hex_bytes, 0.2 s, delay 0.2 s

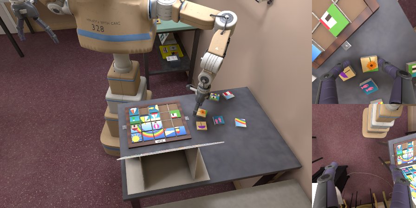R -484 426 731, 0 100 0, 99 0 -14, 126, tips 0 -74 146, 0 74 147. L 216 815 674, -3 100 0, 49 2 87, 67, tips 0 42 146, 0 -41 146. Base. Camera 860, -1 75 66, 100 1 0

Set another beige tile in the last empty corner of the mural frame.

8008008008008008000008008008008008008007CB81C81A7F57F67D977B800800800800800800800800800
